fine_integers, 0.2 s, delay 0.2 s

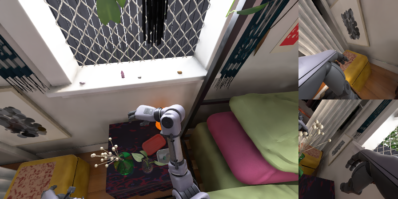R 555 -82 889, 31 33 -89, 50 74 44, 45, tips 14 17 125, 23 77 126, 5 78 125, -11 40 66, -27 38 60. L 401 326 736, 16 -8 -98, -62 -79 -4, 96, tips 15 16 121, 26 -109 123, 5 -110 124, -16 -109 120, -41 -106 100. Base. Head -21 49. Camera 233 -28 1435, 61 -24 -75, -36 -93 0
55518,-8209,88917,8706,27415,6120,4549,1439,1680,12471,2319,7705,12582,500,7752,12536,-1135,4045,6558,-2708,3778,5964,40112,32577,73605,29347,-10213,2700,9600,1477,1561,12102,2628,-10881,12290,500,-10968,12357,-1642,-10923,11996,-4069,-10637,10043,0,0,0,-3712,8536

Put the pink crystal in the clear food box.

63262,-5352,95815,10468,27185,6159,4563,1449,1681,12472,2337,7689,12580,500,7744,12538,-1155,4062,6549,-2709,3777,5972,40130,32582,73617,29329,-10212,2703,9546,1469,1641,12041,2640,-10912,12273,500,-10952,12360,-1636,-10959,12004,-4061,-10649,10045,-1,-2,0,-3705,8540
